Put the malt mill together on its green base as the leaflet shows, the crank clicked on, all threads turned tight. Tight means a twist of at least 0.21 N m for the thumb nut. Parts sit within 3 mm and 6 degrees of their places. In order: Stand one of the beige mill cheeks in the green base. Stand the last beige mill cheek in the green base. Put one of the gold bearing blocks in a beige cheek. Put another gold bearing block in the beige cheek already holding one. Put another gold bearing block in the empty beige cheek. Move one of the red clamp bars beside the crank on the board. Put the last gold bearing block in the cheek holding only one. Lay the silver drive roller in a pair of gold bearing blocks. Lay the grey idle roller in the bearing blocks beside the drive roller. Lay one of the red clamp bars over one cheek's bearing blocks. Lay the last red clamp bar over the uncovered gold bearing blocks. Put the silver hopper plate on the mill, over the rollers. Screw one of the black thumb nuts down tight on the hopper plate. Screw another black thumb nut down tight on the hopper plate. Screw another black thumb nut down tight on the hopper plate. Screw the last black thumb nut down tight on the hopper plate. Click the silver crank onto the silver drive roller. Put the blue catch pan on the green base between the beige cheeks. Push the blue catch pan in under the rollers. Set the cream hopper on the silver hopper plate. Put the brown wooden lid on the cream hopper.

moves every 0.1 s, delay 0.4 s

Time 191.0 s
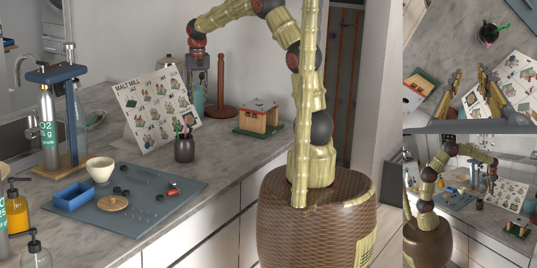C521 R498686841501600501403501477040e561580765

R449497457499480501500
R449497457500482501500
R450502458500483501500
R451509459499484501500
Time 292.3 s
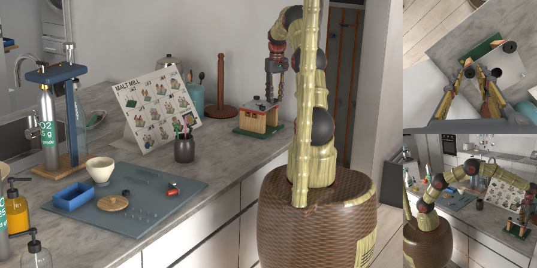C521 R585705903500600500413501450036e591601803

R500498498500440500500
R500498499500440500500
R500498499500440500500
R501498498500440500484
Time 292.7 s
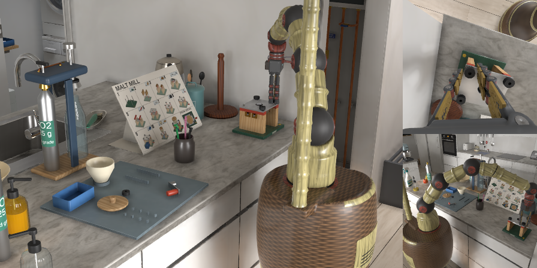C521 R585705903500600500473500404036e591601803

R501498498500440501500
R500498498500445501500
R500498498500465500500
hold
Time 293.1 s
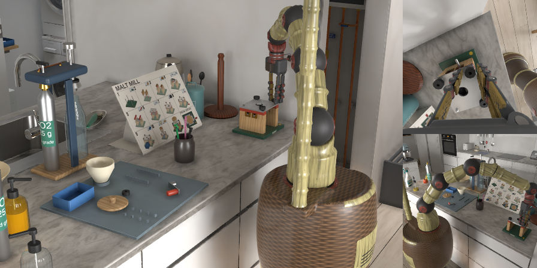C521 R585705903501600500566500425036e591601804

R500498498500498500500
hold
hold
R501498498501500500491
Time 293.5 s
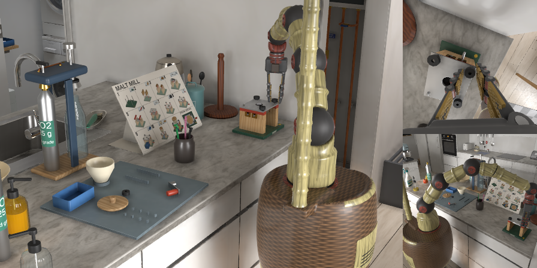C521 R585705903500600500598500480029e591601803

hold
hold
R501498499500525500500
R501498499500549500500
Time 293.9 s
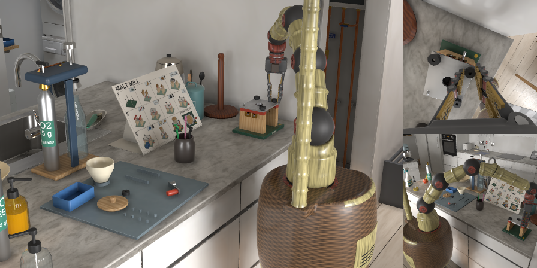C521 R585705903500600500598500480026e591601803

R501498498500559500500
R501498498500560500500
R501498498500560500500
R501498498500560500500
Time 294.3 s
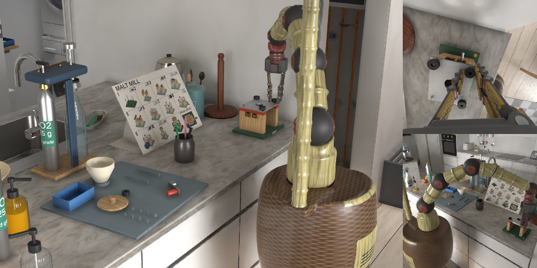C521 R585705903500600500594500467026e591601803

R501498498500561500500
R500498498500561500500
R500498498500560500500
R500498497500560500500
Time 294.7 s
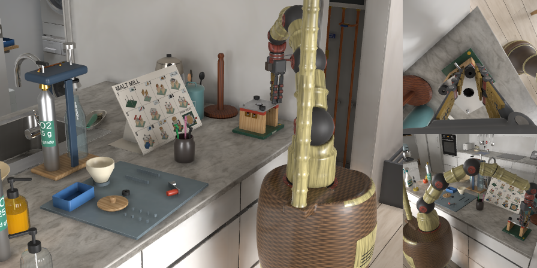C521 R585705903500600500525500403026e591601803

R500498497500560500500
R500498497500560500500
R500498497500560500500
R500498498500560500500
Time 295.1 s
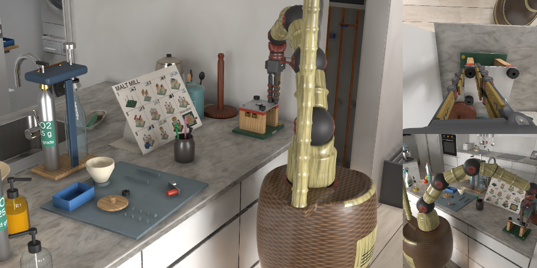C521 R585705903500600500441500419026e591601803

R500498498500560499500
R500498498500560499500
R499498498500560500500
R499498498500560500500
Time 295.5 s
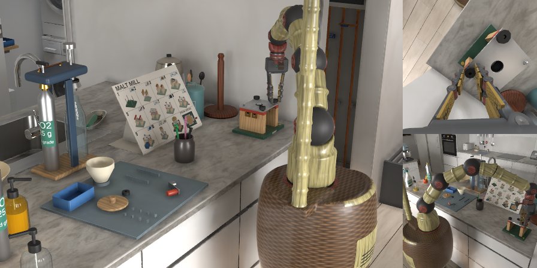C521 R585705903500600500401500484026e591601803

R499498498500560500500
R499498498500560500500
R499498499500560500500
R500498499500560500500
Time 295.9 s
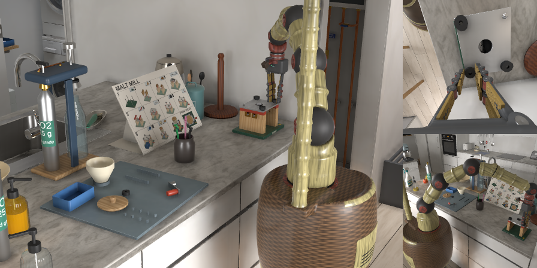C521 R585705903500600501433500574026e591601803

R500498499500560500500
R500498499500560500500
R500498499500560500500
R500498499500556500510
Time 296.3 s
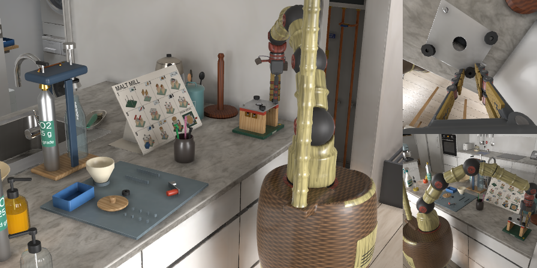C521 R585705903500600501515499599026e591601803

R500498499500536500500
hold
hold
hold
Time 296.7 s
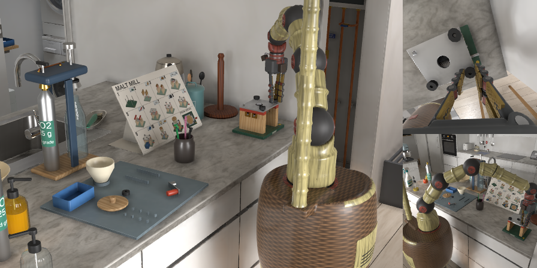C521 R585705903501600500586499551026e591601803

hold
R500498498500496500500
R500498498500476500500
R500498498500453500500
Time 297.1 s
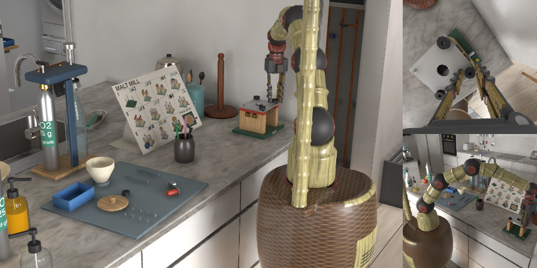C521 R585706903501600500595499532036e591601803

R501498498500442500500
R501498498500440501500
R501498498500440501500
R500498498500440500500
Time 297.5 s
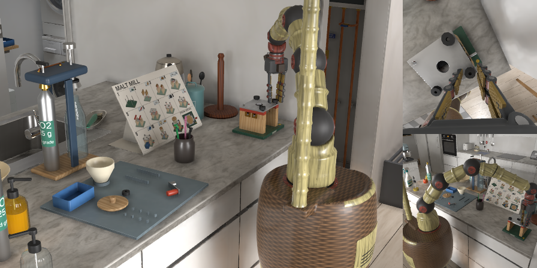C521 R585706903501600500584499554036e591601804

R500498498500440500500
R500498498500440500500
R500498499500440500500
R500498499500440500500
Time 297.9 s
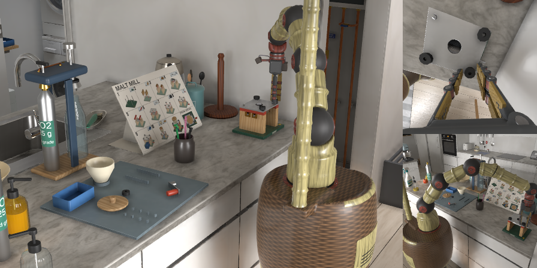C521 R585706903500600500512500599036e591601803

R500498498500440500500
R501498498500440500500
R501498498500441500500
R500498498500441500500
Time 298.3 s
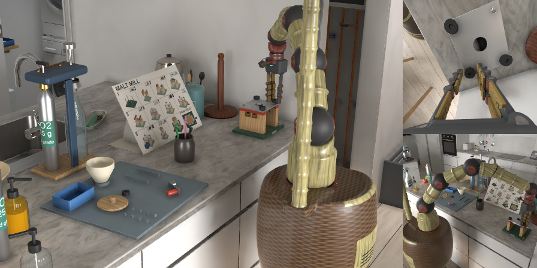C521 R585706903500600500431500572036e591601803

R500498498500440500500
R500498499500440500500
R500498499500440500500
R500498498500440500500
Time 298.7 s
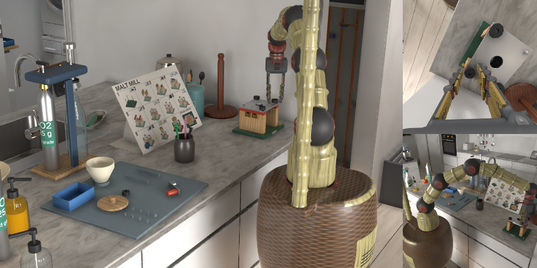C521 R585706903500600500400500492036e591601803

R500498498500440500500
R501498498500440500500
R501498498500440500500
R500498498500440500500
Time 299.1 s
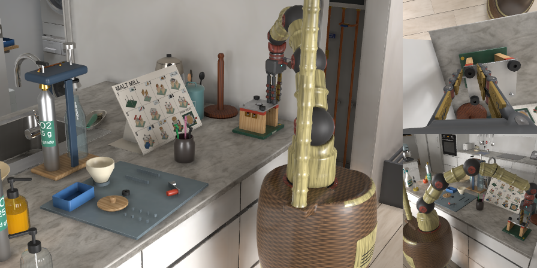C521 R585706903500600500443500418036e591601804

R500498499500440500500
R500498499500440500484
R500498498500440500500
R500498498500444501500
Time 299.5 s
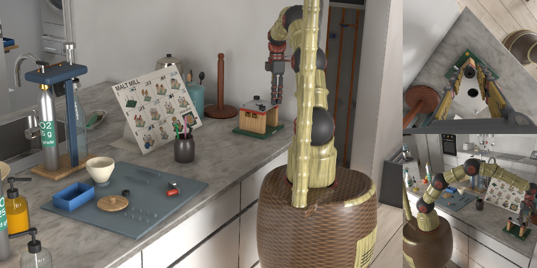C521 R585706903501600500528500404036e591601803

R500498498500465501500
R501498498500487500500
hold
hold
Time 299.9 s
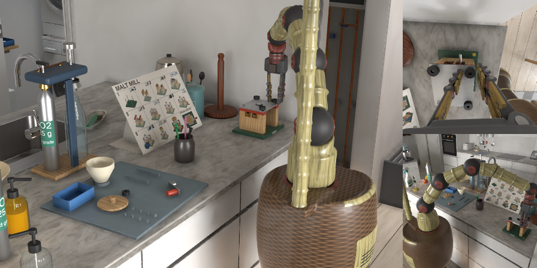C521 R585706903501600500592499460034e591601803

R501498498500501500492
hold
R501498498500513500500
R500498498500536500500
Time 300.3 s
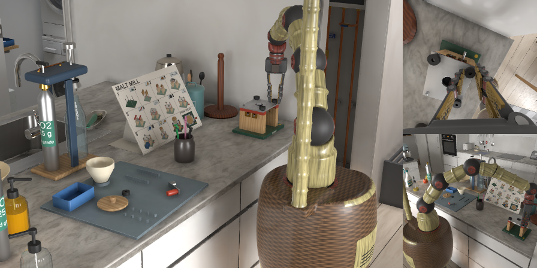C521 R585706903500600500598500481026e591601803

R500498498500554500500
R501498498500560500500
R501498498500560500500
R501498498500560500500
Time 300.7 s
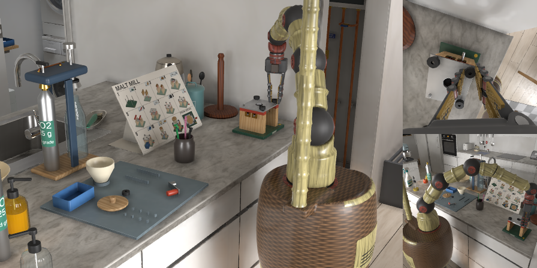C521 R585706903500600500594500467026e591601803

R501498498500560499500
R500498498500560499500
R500498498500560500500
R500498498500560500500
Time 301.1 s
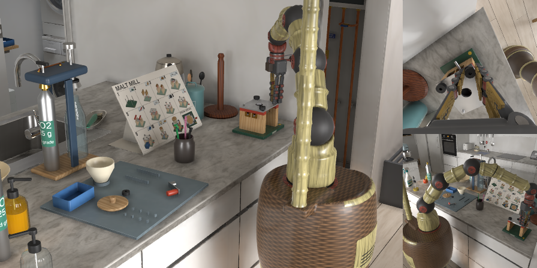C521 R585706903500600500535500406026e591601803

R500498498500560500500
R500498497500560500500
R500498497500560500500
R500498498500560500500
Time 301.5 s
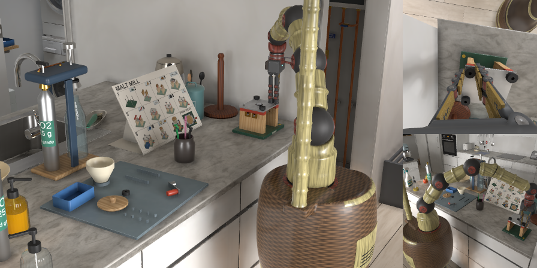C521 R585706903500600500450500414026e591601803

R500498498500560500500
R500498498500560500500
R500498498500560500500
R499498498500560500500
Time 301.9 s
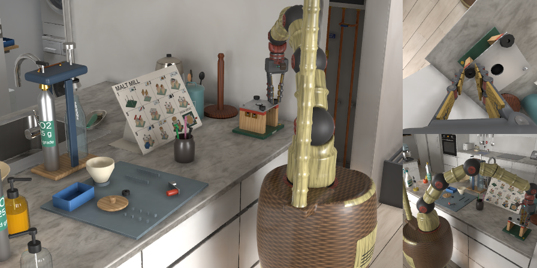C521 R585706903500600500401500484026e591601803

R499498498500560500500
R499498498500560500500
R499498498500560500500
R500498499500560500500
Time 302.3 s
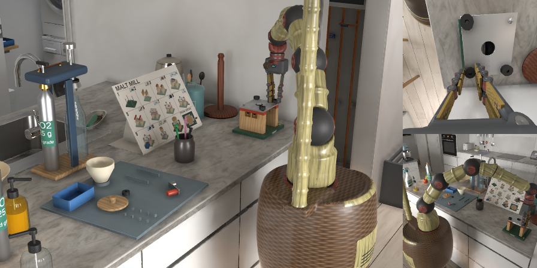C521 R585706903500600500425500567026e591601803

R500498499500560500500
R500498499500560500500
R500498499500560500500
R500498499500560500500
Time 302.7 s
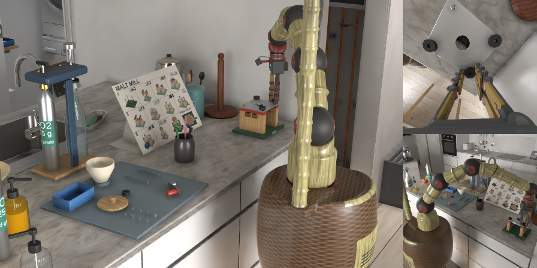C521 R585706903500600500504500600026e591601803

R500498499500547500510
R500498499500524500500
hold
hold
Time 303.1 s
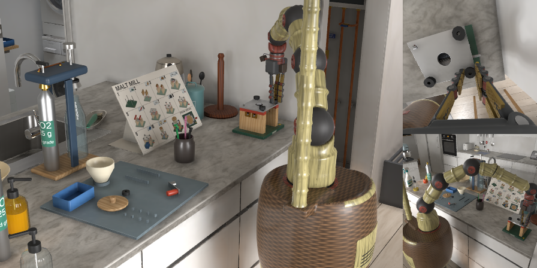C521 R585706903500600500573500568026e591601803

hold
hold
hold
hold
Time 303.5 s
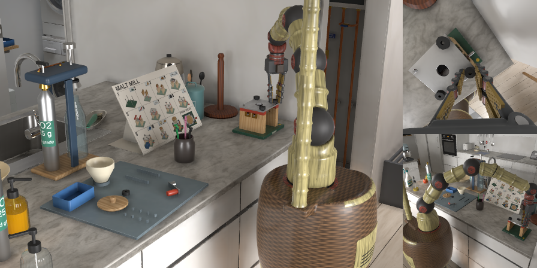C521 R585706903500600500595500531026e591601803

R501498498500487500500
R500498498500463500500
R500498498500446500500
R500498498500441500500
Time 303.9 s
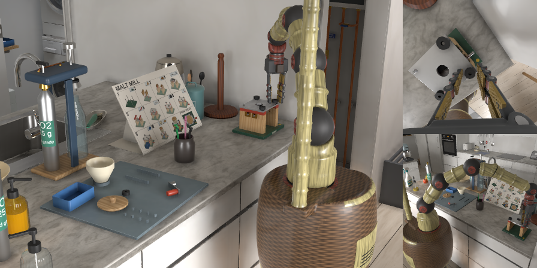C521 R585706903500600500595500531036e591601803

R501498498500440500500
R500498498500440500500
R500498498500440500500
R500498498500440500500
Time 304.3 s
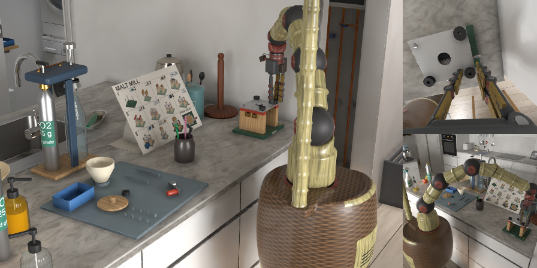C521 R585706903500600500563500578036e591601803

R501498499500440500500
R501498499500440500500
R500498498500440500500
R500498498500440500500
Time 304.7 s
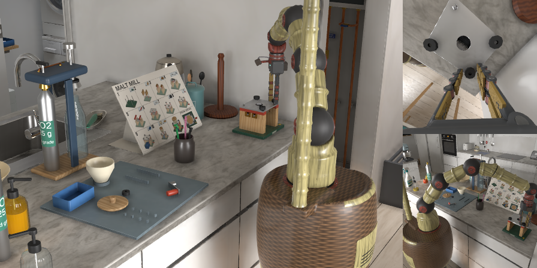C521 R585706903500600500480500598036e591601803

R500498498500440500500
R500498499500440500500
R500498499500441500500
R501498498500441500500
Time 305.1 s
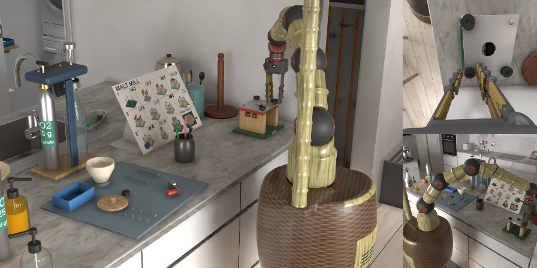C521 R585706903500600500411500546036e591601803

R501498498500440500500
R500498498500440500500
R500498498500440500500
R500498498500440500500
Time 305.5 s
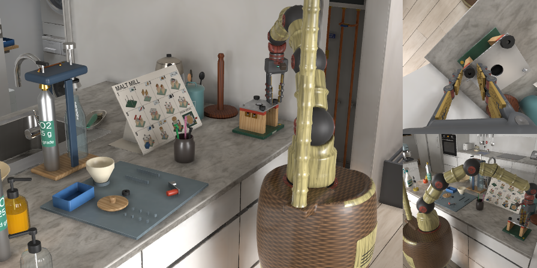C521 R585706903500600500404500471036e591601803

R500498499500440500500
R500498499500440500500
R500498498500440500500
R500497498500440500500
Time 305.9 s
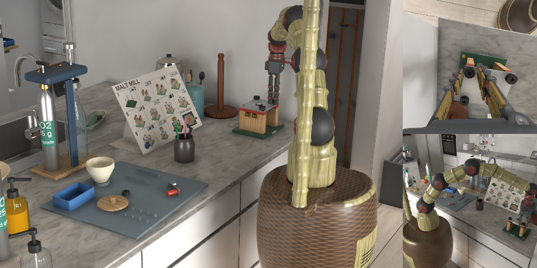C521 R585706903500600500472500404036e591601803

R500497498501440500484
R501498498500440500500
R501498498500454500500
R500498499500477501500
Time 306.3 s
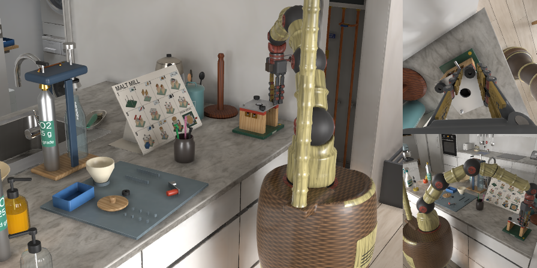C521 R585706903500600500557500418036e591602804

hold
hold
R500498498
hold
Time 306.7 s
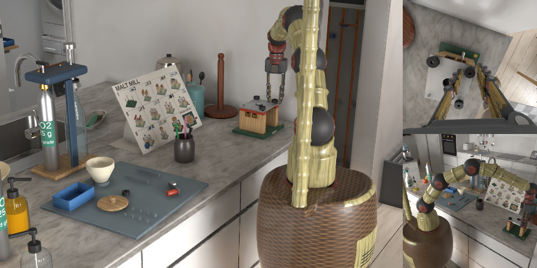C521 R585706903501600500598500478035e591601803

hold
R500498498500500500492
hold
hold
